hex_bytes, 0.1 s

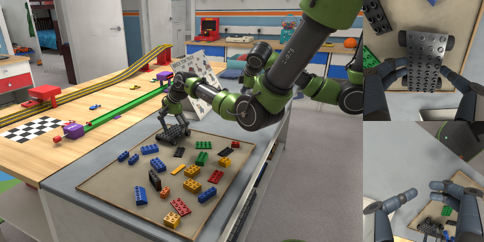R 267 411 1041, 0 100 0, 14 0 -99, 21, tips 0 -19 129, 12 18 130, -12 18 130. L -48 497 987, 0 100 0, -82 0 58, 60, tips 0 39 138, 12 -38 139, -12 -38 139. Base. Camera 533, -1 41 91, 100 3 0

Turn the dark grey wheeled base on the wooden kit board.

800800800800800800D658008008008008008008008008008008017CD8008008007C380081F8268007EE8288007E1828800800800
